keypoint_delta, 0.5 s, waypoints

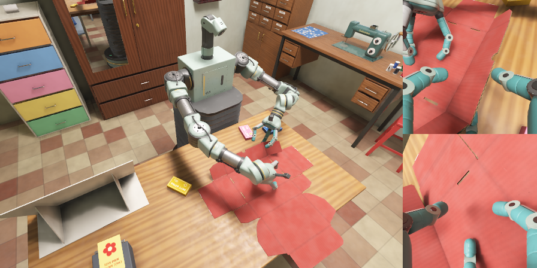R 328 846 567, 49 74 45, -53 67 -52, 66, tips 0 -41 146, 37 21 146, -34 20 146. L 302 791 717, -49 60 -63, -87 -40 29, 71, tips 0 41 146, 36 -21 146, -43 -21 147. Base. Camera 876, 0 71 70, 100 -1 0

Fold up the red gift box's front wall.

R499517501516480516480521485t500500500i505517500m475522500 L502497497513506496486493505t500500500i500500500m515501498 B500500500
